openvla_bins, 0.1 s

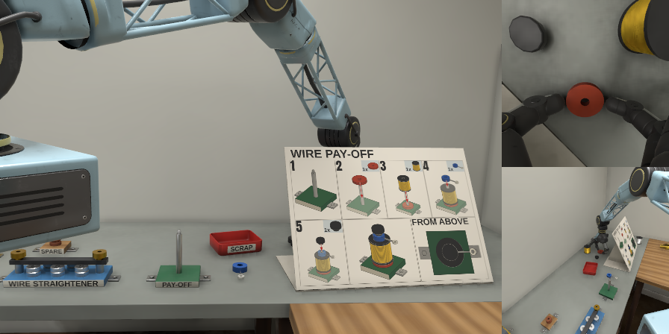R 211 186 1190, -2 98 19, 43 -17 89, 56, tips 0 -41 163, 30 125 157, 0 38 166, -30 123 159. Base. Camera 389, 3 -99 -17

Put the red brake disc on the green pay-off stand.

128 129 128 128 128 128 90 128 130 125 128 128 128 128 127 126 128 128 128 128 128 128
